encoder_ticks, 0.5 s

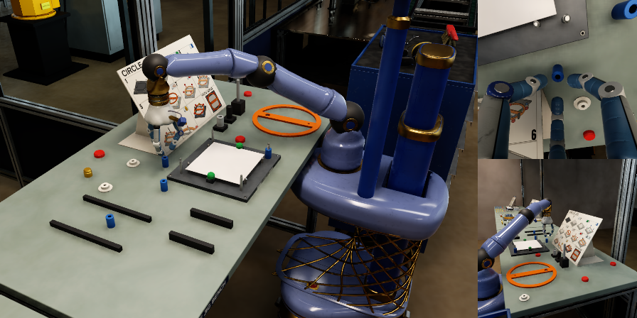R joints -27 55 45 38 -36 95 7, 514 399 68, 0 0 -100, 69 72 0, 31, tips 0 -24 146, 21 12 147, -21 12 147. Torso joints 377. Base. Camera -190 1340 747, 37 -76 -53, -90 -44 0
1738,2674,2563,2481,1641,3134,2129,31,0,-24,146,21,12,147,-21,12,147,377,0,0,2048

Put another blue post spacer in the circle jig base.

1765,2667,2560,2572,1647,3064,2152,31,0,-24,146,21,12,147,-20,12,147,377,0,0,2048
